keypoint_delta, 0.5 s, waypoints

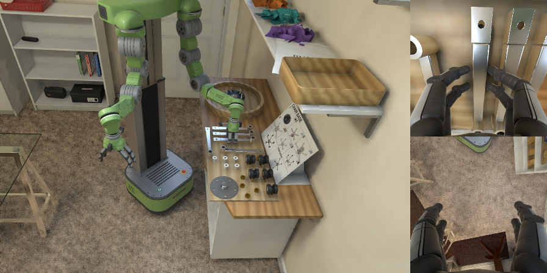R -344 1003 961, 0 100 0, 98 0 -19, 126, tips 18 -74 147, 18 74 147, -18 74 147, -18 -74 147. L 241 1168 1338, 0 100 0, -5 0 100, 31, tips 18 24 146, 18 -23 147, -18 -24 146, -18 23 147. Base. Camera 1978, 5 65 76, 100 -7 0

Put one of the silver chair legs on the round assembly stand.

R499500500501500499501498502 L500500500501500481499500519t500489497i500516496m500515496r500483496 B500500500
